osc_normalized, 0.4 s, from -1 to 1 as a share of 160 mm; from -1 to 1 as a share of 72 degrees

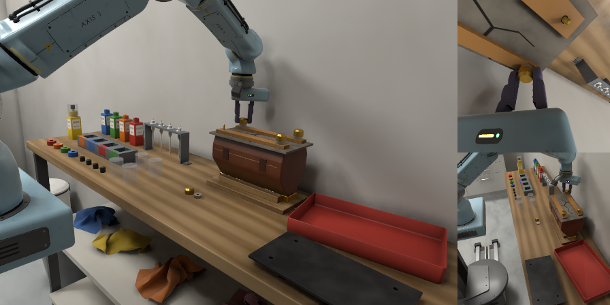R 668 -75 186, 0 0 -100, -72 69 0, 24. Base. Camera -27 -654 350, 72 63 -28, 67 -74 5

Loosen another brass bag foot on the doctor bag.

[-0.017, -0.055, 0.007, 0.002, -0.006, 0.622, 1.00, 0.000, 0.000, 0.000]
